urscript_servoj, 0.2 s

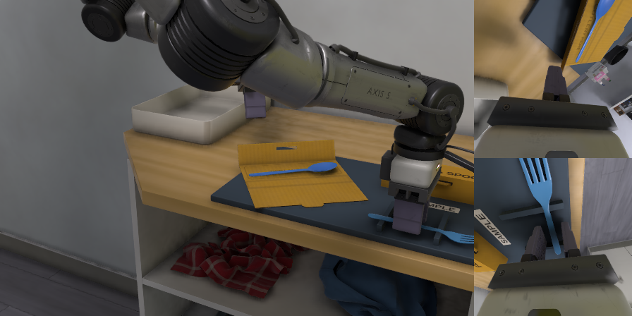R joints 38 28 -47 52 48 -72 60, 569 -347 36, 0 0 -100, -73 -68 0, 30. L joints 26 16 -47 85 50 -79 32, 461 33 94, -7 -42 -91, -15 -89 42, 0. Torso joints 505. Base. Camera 112 -954 421, 28 88 -38, 95 -30 0
servoj([0.6690, 0.4938, -0.8175, 0.9017, 0.8379, -1.2592, 1.0398]) # right
rq_move(174) # right
servoj([0.4587, 0.2766, -0.8208, 1.4799, 0.8804, -1.3765, 0.5539]) # left
rq_move(255) # left
set_torso([0.505])
set_base([0.000, 0.000, 0.0000])

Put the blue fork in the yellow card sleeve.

servoj([0.6687, 0.4897, -0.8182, 0.8928, 0.8347, -1.2509, 1.0363]) # right
